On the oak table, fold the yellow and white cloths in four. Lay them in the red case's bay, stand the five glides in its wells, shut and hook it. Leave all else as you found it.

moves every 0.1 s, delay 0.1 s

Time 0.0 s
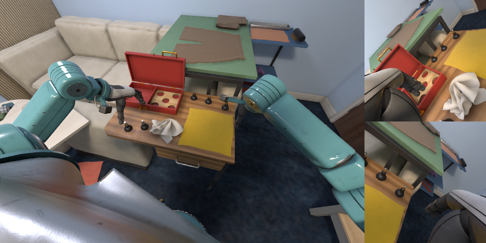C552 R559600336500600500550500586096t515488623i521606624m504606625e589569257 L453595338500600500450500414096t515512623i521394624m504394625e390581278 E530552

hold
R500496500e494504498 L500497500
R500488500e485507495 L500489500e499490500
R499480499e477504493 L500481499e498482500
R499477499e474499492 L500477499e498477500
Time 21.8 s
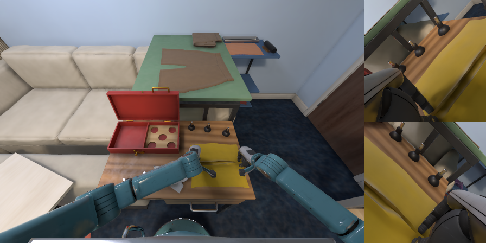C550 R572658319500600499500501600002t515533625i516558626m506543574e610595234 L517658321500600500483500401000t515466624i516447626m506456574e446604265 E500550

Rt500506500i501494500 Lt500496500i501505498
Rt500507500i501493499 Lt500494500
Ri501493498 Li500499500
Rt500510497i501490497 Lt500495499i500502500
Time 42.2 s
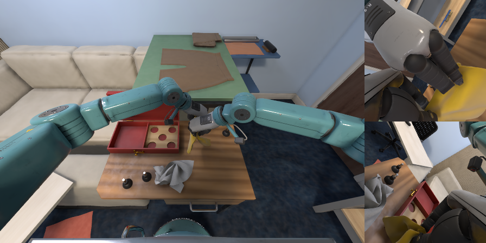C550 R515612329494596525400493501000t515537625i517552626m506545563e606560287 L515612347496595531400496500000t516461625i517446626m506455563e431563300 E500550

hold
hold
hold
hold
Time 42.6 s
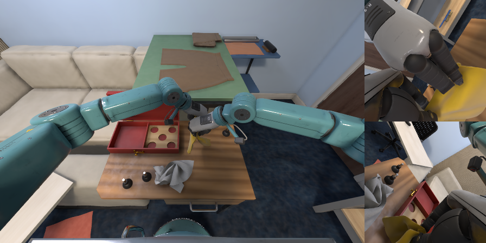C550 R515612329494596525400493501000t515537625i517552626m506545563e606560287 L515612347496595531400496500000t516461625i517446626m506455563e431563300 E500550

B500502500
B502512499
B505527498
L497501500 B509541498
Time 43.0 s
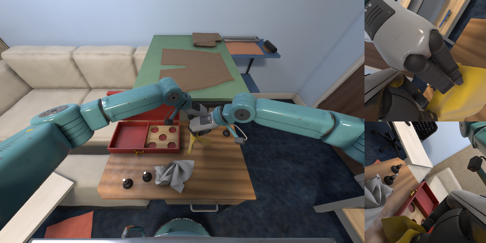C550 R515612329493596526400493501000t515537625i517552626m506545563e605560287 L515612347496595531400496500000t516461625i517446626m506455563e430563300 E500550

R497500501 B511550498
B511553498
B509549497
B508540498
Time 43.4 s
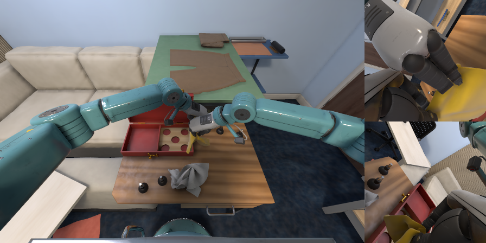C550 R515612329494597525400493501000t515537625i517552626m506545563e606560287 L515612347496595531400496500000t516461625i517446626m506455563e431563300 E500550

B505526498
B502510499
hold
hold
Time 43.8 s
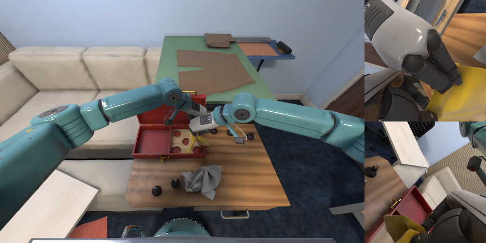C550 R516612329494597525400494501000t515537625i517552626m506545563e607560286 L516612347497595531400496500000t516461625i517446626m506455563e431563300 E500550

hold
hold
hold
hold
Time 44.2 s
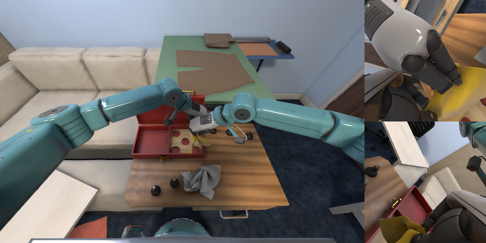C550 R516612329494596525400493501000t515537625i517552626m506545563e606560287 L515612347496595531400496500000t516461625i517446626m506455563e431563300 E500550

hold
hold
hold
hold
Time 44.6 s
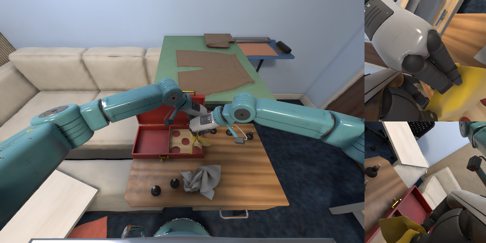C550 R515612329494596525400493501000t515537625i517552626m506545563e606560287 L515612347496595531400496500000t516461625i517446626m506455563e431563300 E500550

hold
hold
hold
hold
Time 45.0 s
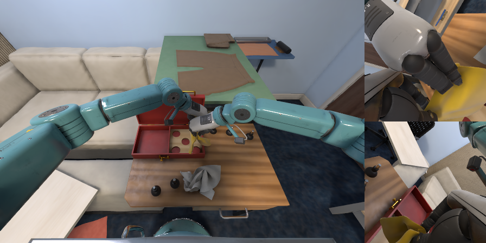C550 R515612329494596525400493501000t515537625i517552626m506545563e606560287 L515612347496595531400496500000t516461625i517446626m506455563e431563300 E500550

hold
hold
hold
hold
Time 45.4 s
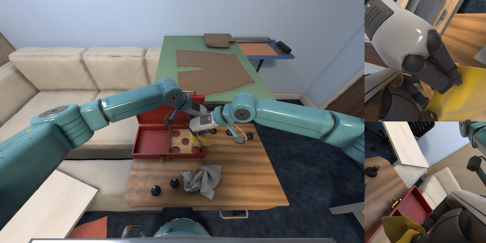C550 R515612329494596525400493501000t515537625i517552626m506545563e606560287 L515612347496595531400496500000t516461625i517446626m506455563e431563300 E500550

hold
hold
hold
hold
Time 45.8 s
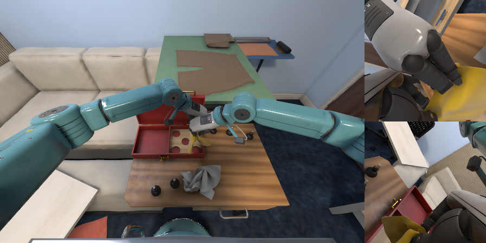C550 R515612329494596525400493501000t515537625i517552626m506545563e606560287 L515612347496595531400496500000t516461625i517446626m506455563e431563300 E500550

hold
hold
hold
hold
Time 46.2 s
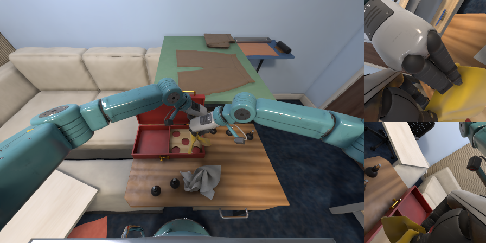C550 R515612329494596525400493501000t515537625i517552626m506545563e606560287 L515612347496595531400496500000t516461625i517446626m506455563e431563300 E500550

hold
hold
R488506505 L488506505
R476512510500499501500 L476512511
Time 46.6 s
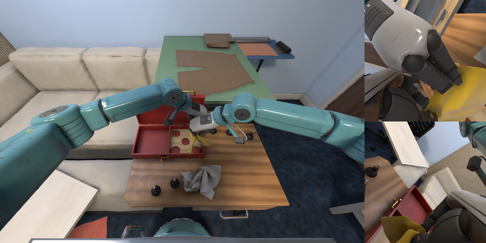C550 R515612329494596525400493501000t515537625i517552626m506545563e606560287 L515612347496595531400496500000t516461625i517446626m506455563e431563300 E500550

R464518514500499502500 L463518516500499501500
R458521517501499503500 L458520518
R454521514 L454521515
R451520511 L451519511
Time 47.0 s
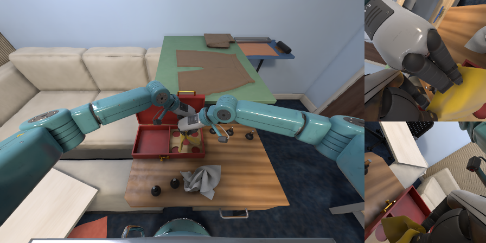C550 R502619334491596525400491499000t515537625i517552626m506545563e594565292 L502619352495595531400495500000t516461625i517446626m506455563e423566298 E500550

R449518505500500501500 L449518506500499501500
R448518501e452510507 L449518502
R452524500e453511503 L452524500
R456531500501500501500e454515497 L457530499
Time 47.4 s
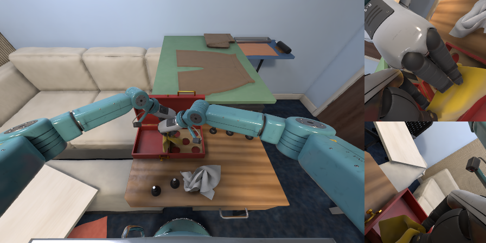C550 R481627337489596525401489499000t515537625i517552626m506545563e574571297 L481627355494595531400494499000t516461625i517446626m506455563e411569292 E500550

R462536499501500502500e457517491 L462535500499500501500
R467535499501500503500 L467535500
R471532499 L471532499500500501500
R474529500 L474529499
